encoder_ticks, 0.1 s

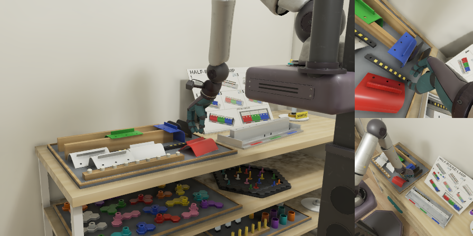R joints -13 55 -9 114 -13 -19 21, 497 45 62, -14 -1 -99, 99 4 -14, 20, tips 15 29 124, 24 64 125, 6 64 125, -9 40 66, -21 39 60. Torso joints 770. Base. Camera -451 745 369, 82 -53 -22, -54 -84 1
1904,2679,1942,3347,1901,1835,2283,20,15,29,124,24,64,125,6,64,125,-9,40,66,-21,39,60,770,0,0,2048

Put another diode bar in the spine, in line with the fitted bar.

1863,2681,1933,3346,1938,1841,2289,19,15,30,124,24,64,125,6,64,125,-9,40,65,-21,39,59,770,0,0,2048
